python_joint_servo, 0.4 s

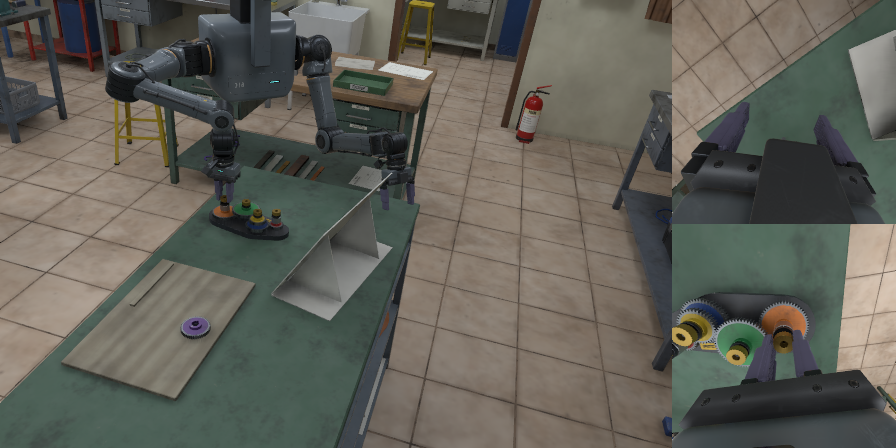R joints 98 50 -113 122 -72 -5 24, 386 -235 92, 0 0 -100, -68 -73 0, 26. L joints 23 0 11 92 -8 -96 -3, 608 311 75, 34 0 -94, 0 -100 0, 94. Torso joints 462. Base. Camera 1925 -735 1031, -72 44 -54, 47 88 8
right.servo_j([1.706, 0.865, -1.977, 2.132, -1.264, -0.083, 0.414])
right.gripper.move(0.026)
left.servo_j([0.409, 0.000, 0.192, 1.607, -0.143, -1.669, -0.047])
left.gripper.move(0.094)
torso.move(0.462)
base.move(0.000, 0.000, 0.000)

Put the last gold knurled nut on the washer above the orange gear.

right.servo_j([1.686, 0.872, -1.959, 2.122, -1.271, -0.091, 1.355])
right.gripper.move(0.000)
left.servo_j([0.409, 0.000, 0.191, 1.603, -0.143, -1.664, -0.046])
torso.move(0.465)
